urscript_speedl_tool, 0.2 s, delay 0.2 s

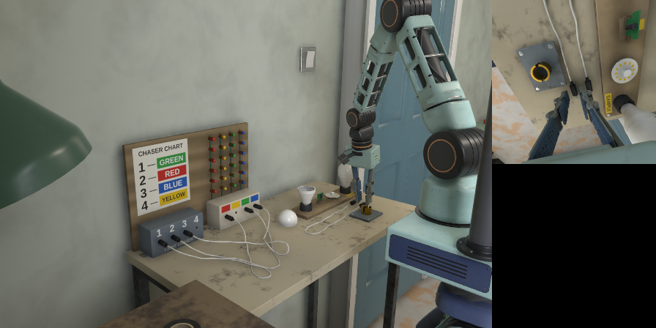R 386 487 1306, 13 98 14, -73 0 68, 24. Base. Camera 523, 0 27 96, 100 1 0

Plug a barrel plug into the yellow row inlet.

speedl(in_tool([0.007, -0.002, 0.011, 0.00, 0.00, 0.00]), a=5)
rq_move(211)
set_base([0.000, 0.000, 0.00])
